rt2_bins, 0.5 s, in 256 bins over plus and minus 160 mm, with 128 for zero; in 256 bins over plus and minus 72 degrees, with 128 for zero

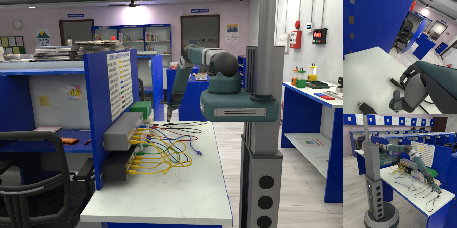R 357 -649 37, 21 2 -98, 12 -99 0, 18, tips 17 24 106, 17 70 108, 6 43 74. Base. Camera 189 1177 546, 8 -97 -24, -100 -7 -3

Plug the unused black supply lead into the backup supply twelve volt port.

0 133 116 122 129 125 125 227 128 132 127 128 124 128 128 128 128 128 128 128
